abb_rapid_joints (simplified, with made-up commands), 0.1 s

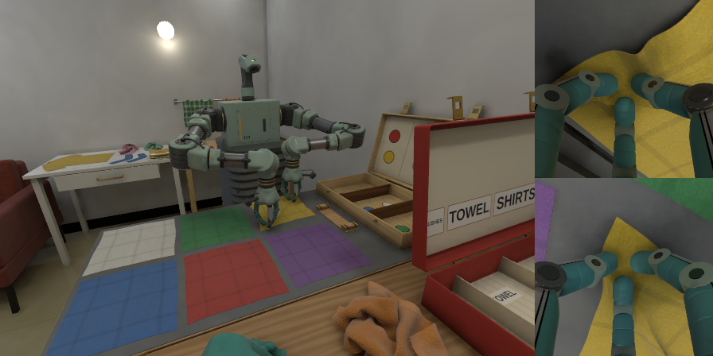R joints 79 25 -93 97 -132 101 49, 488 -87 15, 0 0 -100, -99 12 0, 13, tips 0 -14 146, 13 7 146, -13 7 146. L joints 78 29 -99 132 -141 105 64, 331 94 15, 1 0 -100, 99 -12 1, 13, tips 0 15 147, 13 -7 146, -12 -6 146. Torso joints 290. Base. Camera 1243 -359 484, -88 32 -34, 35 93 -3
T_ROB_R: MoveAbsJ [79.1,24.8,-92.8,97.3,-132.2,101.3,49.1], v10, fine, tool0;
T_ROB_R: g_MoveTo 13.3;
T_ROB_R: Set_thumb [0.0,-14.2,146.3];
T_ROB_R: Set_index [13.0,7.4,146.4];
T_ROB_R: Set_middle [-13.2,6.8,146.4];
T_ROB_L: MoveAbsJ [77.9,29.1,-98.9,131.9,-141.2,104.5,64.2], v10, fine, tool0;
T_ROB_L: g_MoveTo 12.9;
T_ROB_L: Set_thumb [0.0,15.2,146.6];
T_ROB_L: Set_index [12.6,-7.1,146.4];
T_ROB_L: Set_middle [-12.2,-6.1,146.1];
Set_torso [290.0];
Set_base [0.0,0.0,0.0];

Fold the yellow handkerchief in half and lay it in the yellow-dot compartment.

T_ROB_R: MoveAbsJ [79.0,24.9,-92.9,97.0,-132.3,101.0,48.9], v20, fine, tool0;
T_ROB_R: g_MoveTo 16.1;
T_ROB_R: Set_thumb [0.0,-17.8,147.3];
T_ROB_R: Set_index [13.5,6.4,146.6];
T_ROB_R: Set_middle [-13.4,6.0,146.5];
T_ROB_L: MoveAbsJ [77.6,29.0,-99.1,132.2,-141.3,104.6,64.6], v30, fine, tool0;
T_ROB_L: g_MoveTo 15.2;
T_ROB_L: Set_thumb [0.0,15.0,146.5];
T_ROB_L: Set_index [13.2,-8.5,147.2];
T_ROB_L: Set_middle [-12.8,-7.5,146.4];
Set_base [0.1,0.0,0.0];
